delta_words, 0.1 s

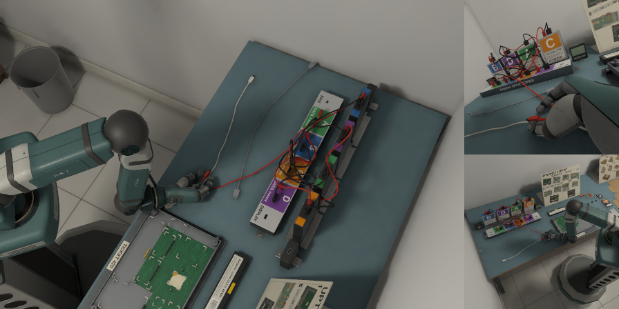R -183 1413 634, 53 41 75, 83 -4 -56, 10, tips 16 29 124, 16 65 126, 6 44 74. Base. Camera 1431, -7 89 45, 100 7 0

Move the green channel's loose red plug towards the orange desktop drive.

R right 4 down 7 away 6 tipaway 0 close 1t500500500i500500500m500500500 B500500500
